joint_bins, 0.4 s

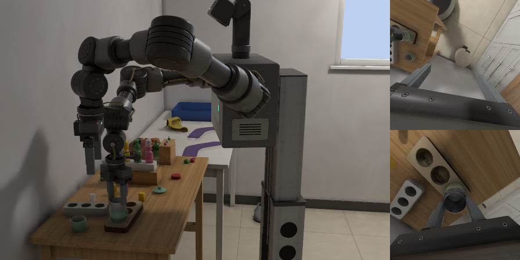R joints 90 -15 -114 72 -67 7 130, 482 83 107, 0 0 -100, -76 65 0, 50. L joints 131 45 -129 104 -76 25 142, 501 387 345, 0 0 -100, 0 100 0, 110. Torso joints 825. Camera 309 1539 733, -6 -96 -26, -100 7 0

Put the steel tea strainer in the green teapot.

122 127 124 123 131 125 125 93 128 128 128 128 128 128 128 255 128
